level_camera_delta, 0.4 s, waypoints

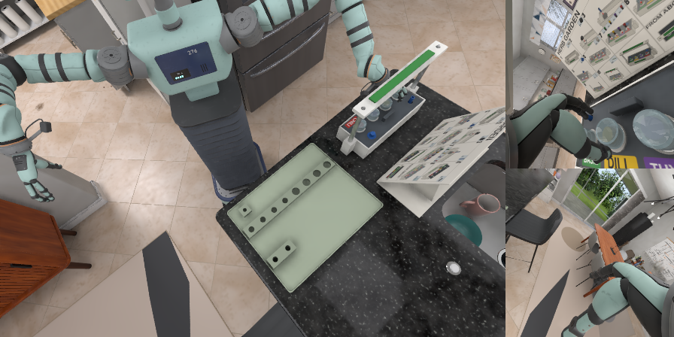R -655 590 267, 0 100 -1, 8 -1 -100, 81, tips 13 -10 103, 18 89 104, 3 90 105. L 431 852 672, 17 97 15, -95 12 29, 58, tips 13 -5 105, 20 -75 106, 5 -75 105. Base. Camera 1904, -12 90 42, 99 13 0

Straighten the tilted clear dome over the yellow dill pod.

R500500500 L500500502500500500499t500500500i500500500m500500500 B500500500
